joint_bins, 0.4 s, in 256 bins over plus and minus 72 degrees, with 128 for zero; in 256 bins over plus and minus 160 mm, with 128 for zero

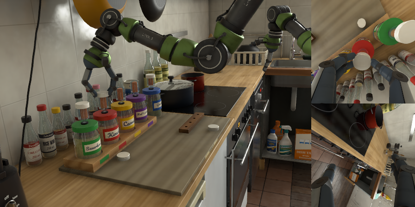R joints 37 -21 141 0 -111 -2, 351 -423 230, 61 -44 -65, 53 -38 76, 126, tips 0 -75 146, 12 74 147, -12 74 147. L joints 13 26 88 -27 -86 -138, 630 396 217, -1 -2 -100, 51 86 -2, 33, tips 0 24 144, 12 -25 146, -12 -27 146. Torso joints 816. Base. Camera -113 1100 460, 57 -77 -28, -81 -58 -6

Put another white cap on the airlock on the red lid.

128 128 128 128 128 128 255 128 128 128 128 128 128 128 128 128 128 127 126 128 131 129 37 128 128 128 128 128 128 128 128 128 128 128 128 128
